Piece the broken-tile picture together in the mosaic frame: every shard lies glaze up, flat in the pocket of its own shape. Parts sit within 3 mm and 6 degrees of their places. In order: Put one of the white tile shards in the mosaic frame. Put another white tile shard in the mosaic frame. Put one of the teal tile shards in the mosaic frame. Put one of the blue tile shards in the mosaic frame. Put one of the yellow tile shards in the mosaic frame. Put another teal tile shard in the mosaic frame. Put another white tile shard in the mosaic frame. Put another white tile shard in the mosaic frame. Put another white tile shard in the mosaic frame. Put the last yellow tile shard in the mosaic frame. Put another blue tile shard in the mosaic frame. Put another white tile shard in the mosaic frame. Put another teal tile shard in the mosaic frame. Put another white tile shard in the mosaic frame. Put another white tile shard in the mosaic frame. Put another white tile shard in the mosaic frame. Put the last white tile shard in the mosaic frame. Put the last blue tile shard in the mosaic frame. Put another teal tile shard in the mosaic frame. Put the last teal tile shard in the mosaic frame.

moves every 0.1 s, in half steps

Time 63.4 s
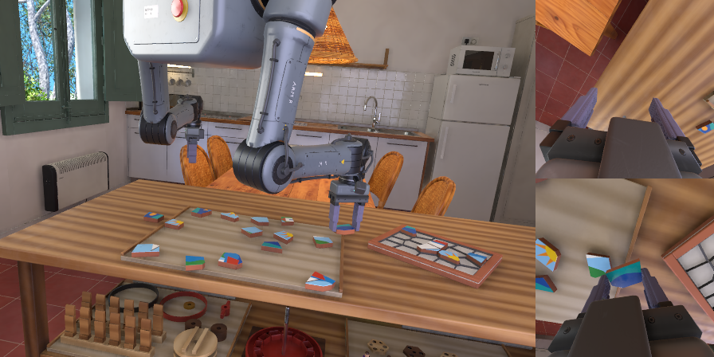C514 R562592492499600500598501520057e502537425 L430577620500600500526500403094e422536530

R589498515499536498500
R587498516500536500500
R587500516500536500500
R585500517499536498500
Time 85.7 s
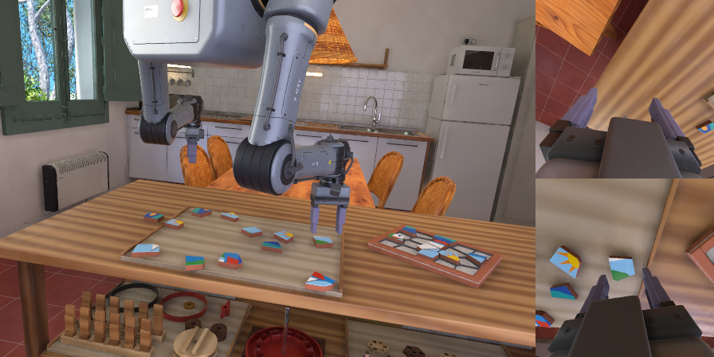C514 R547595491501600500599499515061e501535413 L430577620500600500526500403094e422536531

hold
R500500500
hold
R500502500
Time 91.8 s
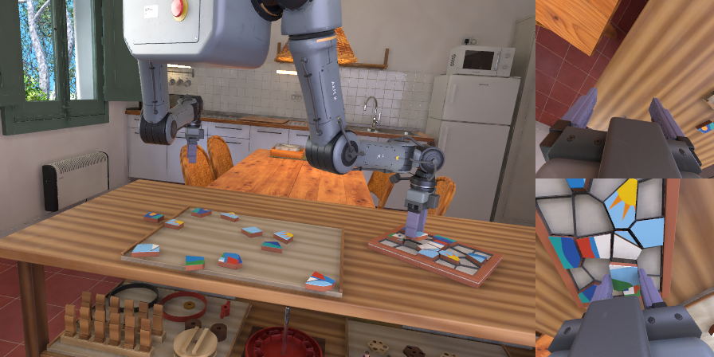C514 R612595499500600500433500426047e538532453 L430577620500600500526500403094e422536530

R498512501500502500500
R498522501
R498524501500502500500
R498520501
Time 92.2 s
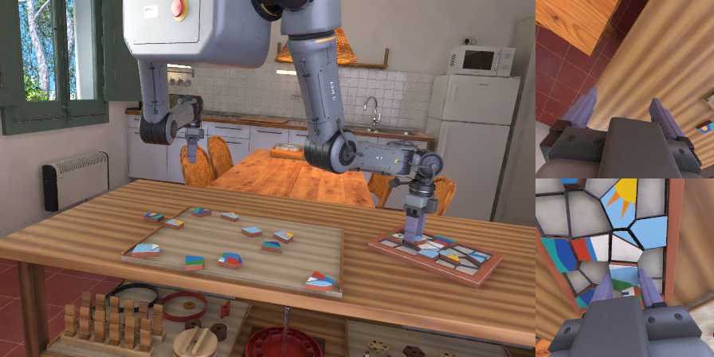C514 R611598499500600500432500427047e537532455 L430577620500600500526500403094e422536530

R501514502
R500508500500500500510
R500502500500500500506
hold
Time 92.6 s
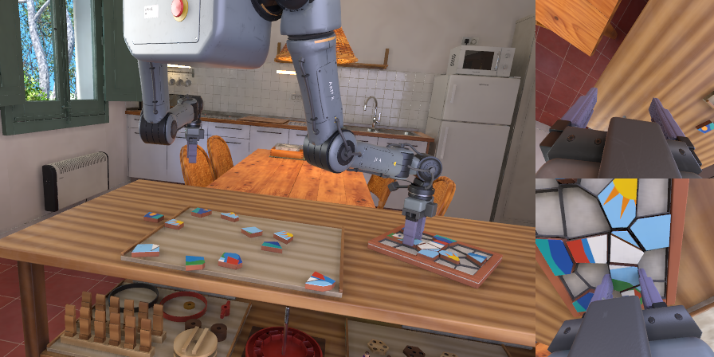C514 R611601499500600500432500427047e537531456 L430577620500600500526500403094e422536530

hold
R500498500
R502488499
R500478500500500500503
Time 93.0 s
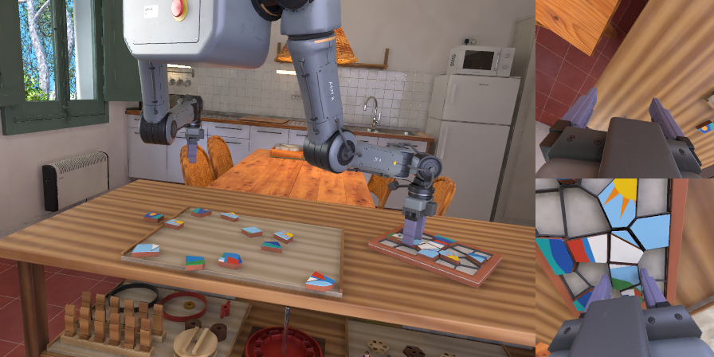C514 R611600499500600500432500427053e537532455 L430577620500600500526500403094e422536530

R489472500
R476470498
R452476499
R432482500
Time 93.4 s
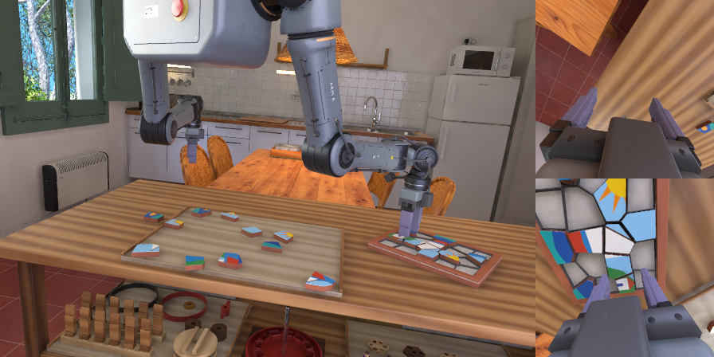C514 R606594499500600500432500427056e535534450 L430577620500600500526500403094e422536531

R414490498
R403494498500502500500
R397498498
R395500499
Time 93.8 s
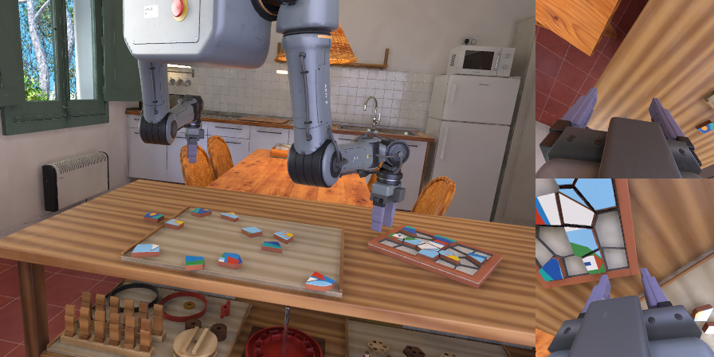C514 R585592499501600500431501428056e526537437 L430577620500600500526500403094e422536531

R395500499
R397500500
R399500500
R397500498
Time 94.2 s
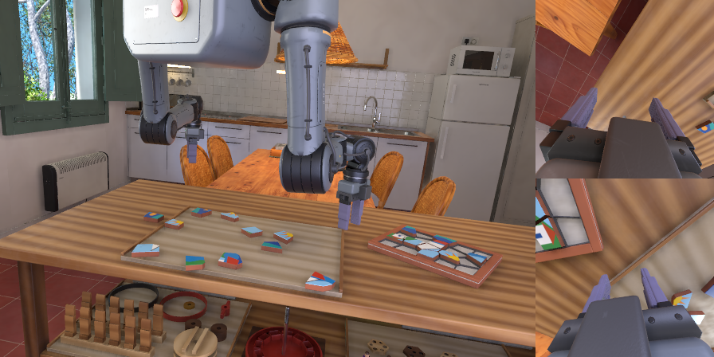C514 R562592499501600500431501428056e521537425 L430577620500600500526500403094e422536531

R397502498
R397502500
R397504500501502502500
R399506500
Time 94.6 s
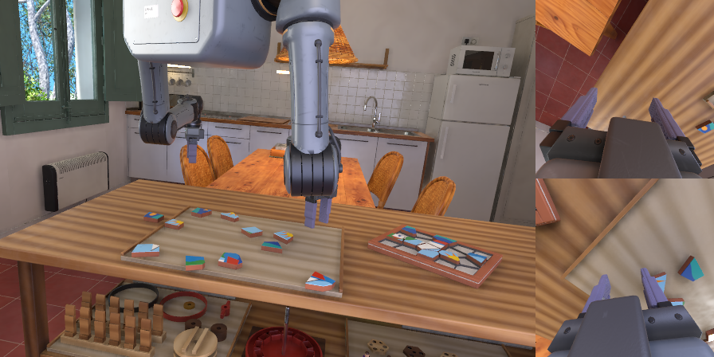C514 R539592498501600500431501428056e522536417 L430577620500600500526500403094e422536531

R408508499
R423508499
R442508500
R462508501
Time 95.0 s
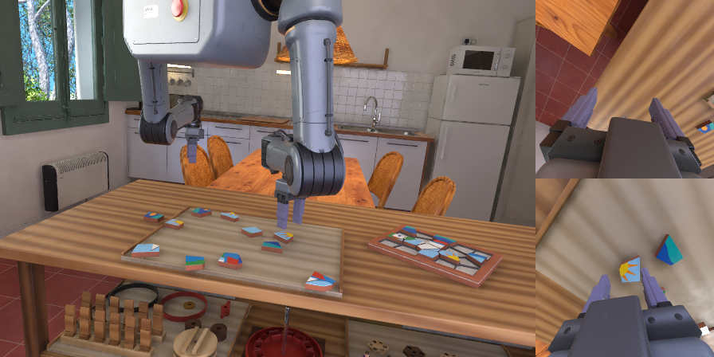C514 R521594498500600500430500428056e523536415 L430577620500600500526500403094e422536531

R483504500
hold
hold
hold
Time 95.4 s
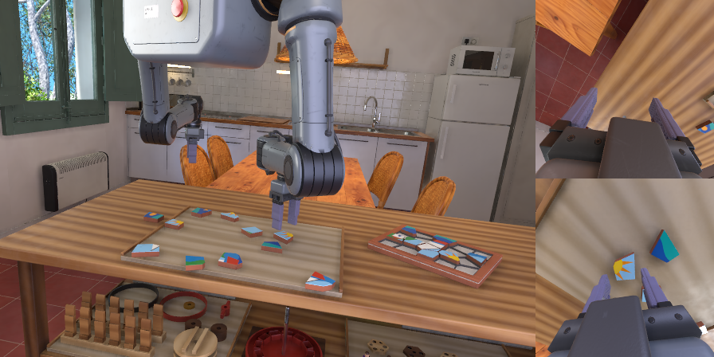C514 R519595498500600500430500428056e523536415 L430577620500600500526500403094e422536530

R501514502
R501528502
R496532500
R497526499
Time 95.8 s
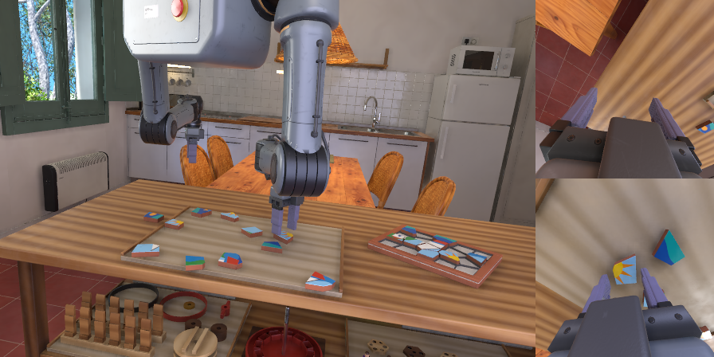C514 R519600498500600500430500428056e515536416 L430577620500600500526500403094e422536530

R502518499
R502510499
R500504500
hold
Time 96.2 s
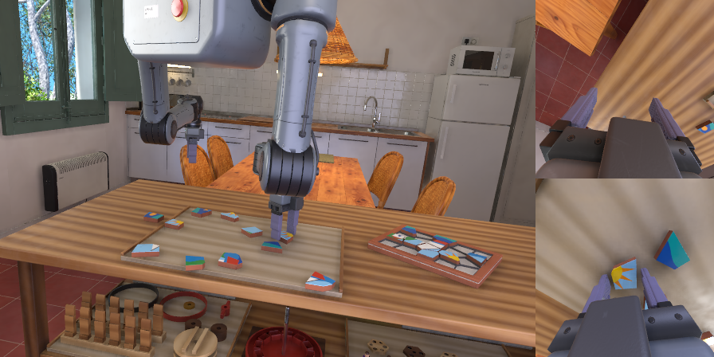C514 R519602498500600500430500428056e511536416 L430577620500600500526500403094e422536530

hold
R500500500500500500482
hold
hold
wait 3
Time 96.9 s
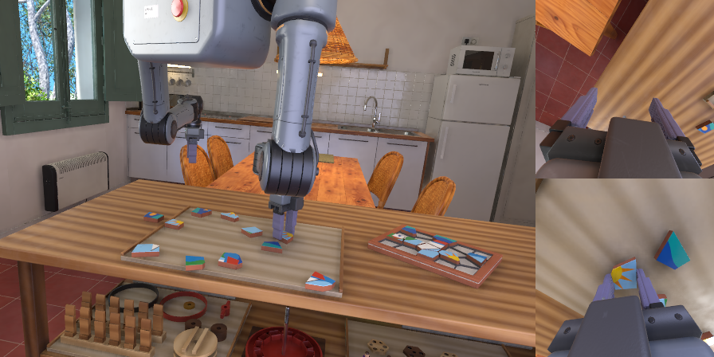C514 R519602498500600500430500428042e511536416 L430577620500600500526500403094e422536530

R500498500
R500486500
R503474501
R512468498500492500500
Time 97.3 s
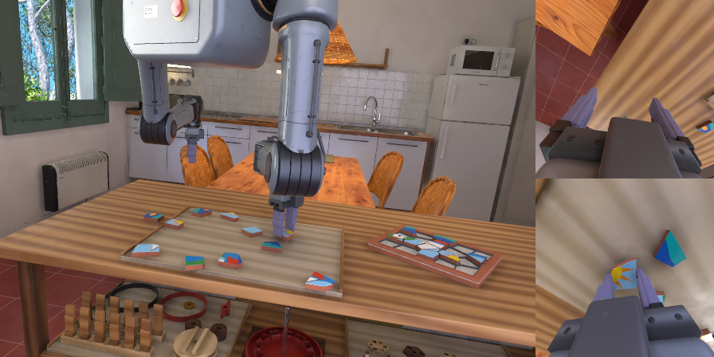C514 R519599498500600500430500428041e516536415 L430577620500600500526500403094e422536530

R522466492500484500500
R541470484498476501500
R559478480498468501500
R574486476500464500500
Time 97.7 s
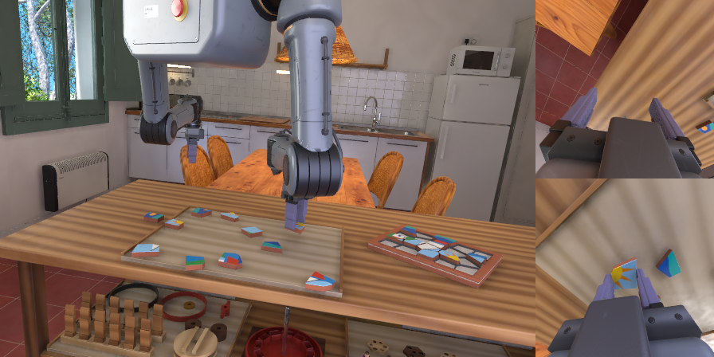C514 R528593495500600500445500417041e522535412 L430577620500600500526500403094e422536531

R584492473500464500500
R592496472500464500500
R592500472501464497500
R591500470501464497500
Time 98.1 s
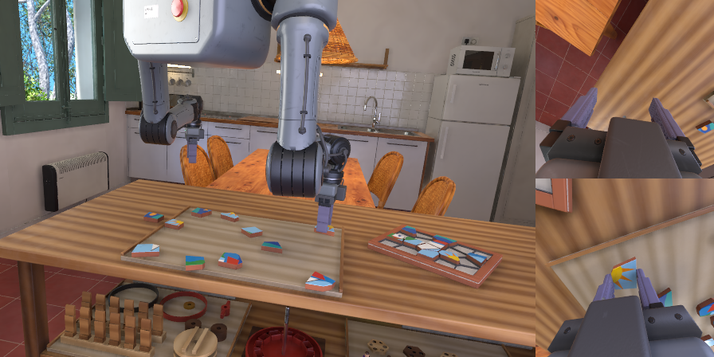C514 R548592489500600500469500405041e513535411 L430577620500600500526500403094e422536531

R591500468499464498500
R592500472499464498500
R592500472500464500500
R592500472500464500500
